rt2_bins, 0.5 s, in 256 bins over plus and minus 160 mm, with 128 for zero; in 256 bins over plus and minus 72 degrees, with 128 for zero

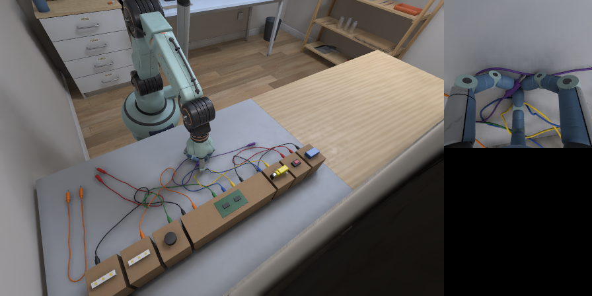R 491 10 -1, 0 0 -100, 79 62 0, 11, tips 0 -15 132, 11 8 131, -10 6 131. Base. Camera 885 -189 636, -50 38 -78, 54 84 6

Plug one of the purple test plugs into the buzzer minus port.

0 121 136 135 128 128 128 255 128 128 128 129 128 129 128 128 128 128 128 128
